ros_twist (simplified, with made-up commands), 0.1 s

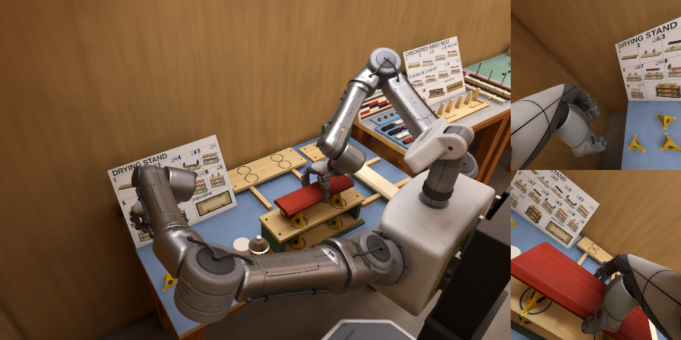R 431 -47 205, 0 0 -100, 98 -20 0, 78, tips 11 4 134, 26 97 135, 7 98 135, -11 47 60. L 598 471 282, 0 -1 -100, -88 -48 0, 39, tips 14 -23 134, 26 -78 135, 7 -79 135, -10 -43 71. Base. Camera -141 785 1085, 57 -54 -62, -70 -72 -1

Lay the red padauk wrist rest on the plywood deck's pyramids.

right_twist: {linear: {x: 0.001, y: -0.002, z: -0.003}, angular: {x: -0.05, y: 0.00, z: -0.04}}
right_gripper: {position: 0.063}
right_thumb: {thumb_x: 0.000, thumb_y: 0.000, thumb_z: 0.000}
right_index: {index_x: 0.000, index_y: 0.000, index_z: 0.000}
right_middle: {middle_x: 0.000, middle_y: 0.000, middle_z: 0.000}
right_ring: {ring_x: 0.000, ring_y: 0.000, ring_z: 0.000}
left_twist: {linear: {x: 0.000, y: 0.000, z: 0.000}, angular: {x: 0.00, y: 0.00, z: 0.00}}
left_gripper: {position: 0.039}
left_thumb: {thumb_x: 0.000, thumb_y: 0.000, thumb_z: 0.000}
left_index: {index_x: 0.000, index_y: 0.000, index_z: 0.000}
left_middle: {middle_x: 0.000, middle_y: 0.000, middle_z: 0.000}
left_ring: {ring_x: 0.000, ring_y: 0.000, ring_z: 0.000}
cmd_vel: {linear: {x: 0.000, y: 0.000}, angular: {z: 0.00}}
